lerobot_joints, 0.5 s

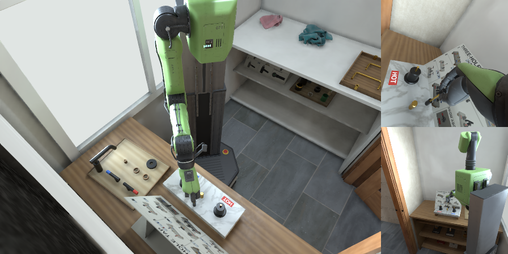R joints 11 -1 96 -65 -4, 560 -152 191, 8 -4 -100, 100 6 7, 5, tips 15 37 124, 25 58 125, 6 56 125, -10 43 56. Torso joints 932. Camera 972 -188 1160, -61 6 -79, 14 99 -3
{"j1.pos": 10.7, "j2.pos": -0.6, "j3.pos": 95.6, "j4.pos": -65.1, "j5.pos": -4.3, "grip.pos": 6, "thumb_x.pos": 15.1, "thumb_y.pos": 37.0, "thumb_z.pos": 124.0, "index_x.pos": 24.7, "index_y.pos": 58.2, "index_z.pos": 125.5, "middle_x.pos": 6.4, "middle_y.pos": 56.4, "middle_z.pos": 124.9, "ring_x.pos": -10.0, "ring_y.pos": 42.8, "ring_z.pos": 55.7, "t1.pos": 931.8}

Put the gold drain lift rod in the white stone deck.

{"j1.pos": 10.2, "j2.pos": -0.6, "j3.pos": 91.7, "j4.pos": -60.8, "j5.pos": -4.3, "grip.pos": 0, "thumb_x.pos": 17.0, "thumb_y.pos": 50.0, "thumb_z.pos": 119.2, "index_x.pos": 22.0, "index_y.pos": 47.9, "index_z.pos": 121.7, "middle_x.pos": 5.4, "middle_y.pos": 51.0, "middle_z.pos": 121.8, "ring_x.pos": -10.0, "ring_y.pos": 42.4, "ring_z.pos": 56.1, "t1.pos": 931.7}
